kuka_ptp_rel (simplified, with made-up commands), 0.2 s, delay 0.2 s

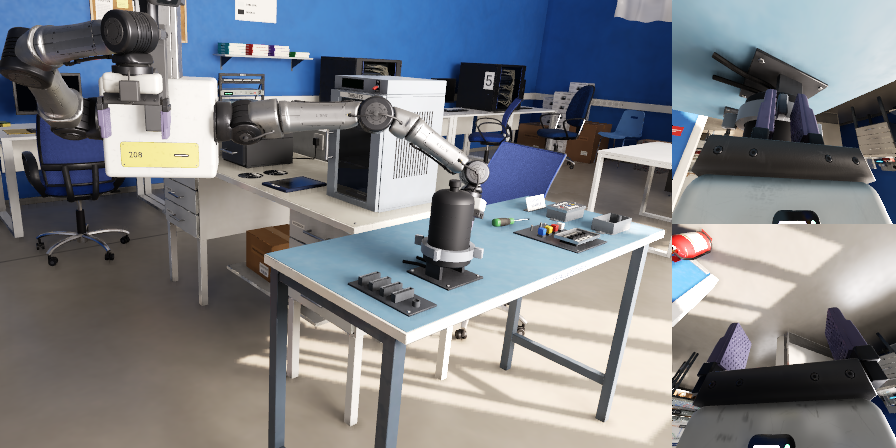R joints 117 1 -100 55 -63 98 -126, 590 31 418, 0 0 -100, 0 100 0, 94. L joints -42 104 -35 44 6 67 60, 246 842 100, 26 -22 -94, 64 77 0, 21. Torso joints 370. Base. Camera 1657 226 575, -94 17 -30, 16 99 5

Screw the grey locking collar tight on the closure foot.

R: PTP_REL {A1 0.02, A2 -0.06, A3 0.02, A4 -0.09, A5 0.02, A6 0.04, A7 -0.01}
L: PTP_REL {A1 1.92, A2 1.49, A3 -4.52, A4 1.77, A5 3.25, A6 -0.46, A7 -0.59}
L: GRIP(32.3)
